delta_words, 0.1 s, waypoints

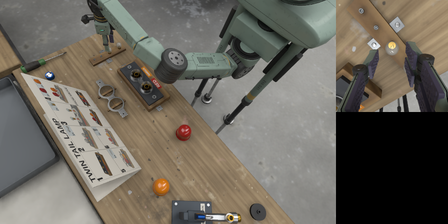R -186 777 689, 0 100 0, 3 0 100, 41. Camera 1714, 10 90 42, 99 -11 0

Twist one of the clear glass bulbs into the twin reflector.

R left 1 down 11 tipaway 0 close 4
